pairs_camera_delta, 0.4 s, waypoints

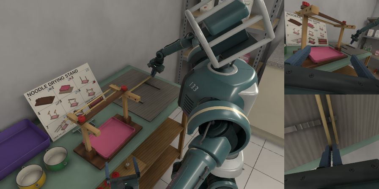R 81 -149 1653, -25 62 74, -74 -62 26, 6. L -94 298 949, -23 -68 70, 97 -12 20, 110. Base. Camera 932, -1 -80 -60

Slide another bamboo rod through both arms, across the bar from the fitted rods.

R: position x=+40 y=-46 z=-133 rotation rx=-7.3 ry=+7.1 rz=-8.8 grip=-6 | L: position x=+0 y=+0 z=+0 rotation rx=-0.1 ry=+0.0 rz=+0.0 | base forward=+0 left=+0 turn_left=+0.0
